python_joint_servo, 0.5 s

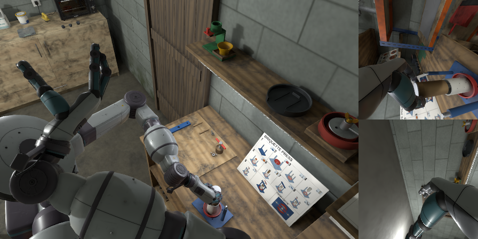R joints 123 31 -23 140 -128 83 6, 231 -14 1047, 1 80 60, 100 2 -5, 119, tips 21 -14 152, 30 130 154, 6 130 155. L joints 94 28 -98 119 21 -59 18, 646 -116 237, 72 14 -68, -20 98 -2, 27, tips 22 -25 153, 22 -89 154, 9 -56 79. Torso joints 541. Base. Camera 248 -516 1331, 31 61 -73, 89 -46 -1
right.servo_j([2.155, 0.541, -0.398, 2.451, -2.236, 1.442, 0.111])
right.gripper.move(0.119)
right.move_thumb(0.021, -0.014, 0.152)
right.move_index(0.030, 0.130, 0.154)
right.move_middle(0.006, 0.130, 0.155)
left.servo_j([1.649, 0.497, -1.711, 2.083, 0.370, -1.033, 0.307])
left.gripper.move(0.027)
left.move_thumb(0.022, -0.025, 0.153)
left.move_index(0.022, -0.089, 0.154)
left.move_middle(0.009, -0.056, 0.079)
torso.move(0.541)
base.move(0.000, 0.000, 0.000)

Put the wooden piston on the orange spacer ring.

left.servo_j([1.625, 0.495, -1.717, 2.074, 0.340, -1.027, 0.311])
left.gripper.move(0.012)
left.move_thumb(0.024, -0.048, 0.148)
left.move_index(0.025, -0.067, 0.149)
